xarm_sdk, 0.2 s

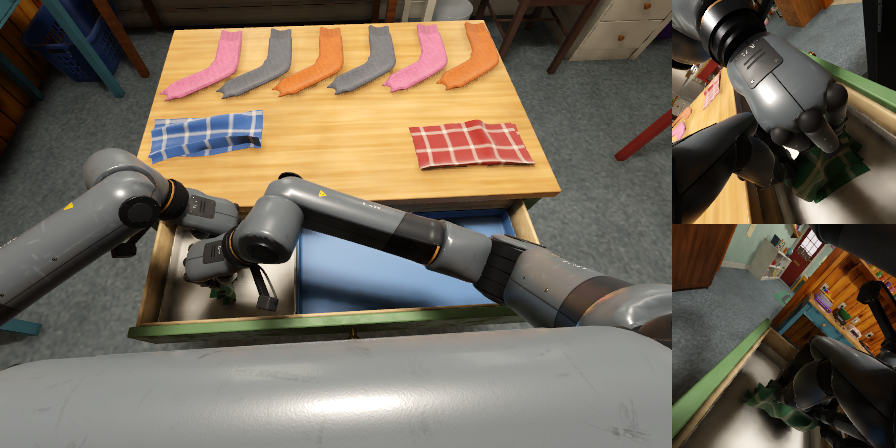R 295 201 99, 6 13 -99, 1 99 13, 0, tips 16 37 125, 24 51 125, 6 51 126, -14 42 56. L 375 199 100, 8 14 -99, 0 99 14, 0, tips 15 -37 124, 23 -45 123, 6 -49 124, -14 -43 56. Base. Head -3 63. Camera 113 -4 659, 45 -3 -89, -6 -100 0
right.set_servo_cartesian([295.2, 201.0, 99.5, 172.6, 3.4, 179.2])
right.set_gripper_position(0)
right.move_thumb(15.6, 36.7, 124.7)
right.move_index(23.8, 51.1, 125.1)
right.move_middle(5.6, 51.1, 125.6)
right.move_ring(-13.5, 42.5, 56.2)
left.set_servo_cartesian([374.6, 199.2, 100.4, 172.1, 4.3, 179.3])
left.set_gripper_position(0)
left.move_thumb(15.1, -37.5, 123.8)
left.move_index(23.3, -44.8, 122.9)
left.move_middle(5.6, -49.5, 124.3)
left.move_ring(-13.6, -42.8, 56.2)
base.move(0.0, 0.0, 0.0)
head.move(-3.4, 62.9)

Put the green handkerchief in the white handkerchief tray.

right.set_servo_cartesian([296.3, 183.4, 87.4, 171.1, 3.4, 179.1])
right.move_thumb(19.8, 62.2, 114.8)
right.move_index(22.9, 38.4, 120.5)
right.move_middle(5.6, 40.7, 119.6)
right.move_ring(-13.4, 42.5, 56.2)
left.set_servo_cartesian([375.8, 182.6, 88.3, 170.6, 4.4, 179.2])
left.move_thumb(19.2, -59.3, 115.2)
left.move_index(22.6, -39.9, 120.4)
left.move_middle(5.6, -41.0, 119.3)
left.move_ring(-13.4, -42.3, 56.7)
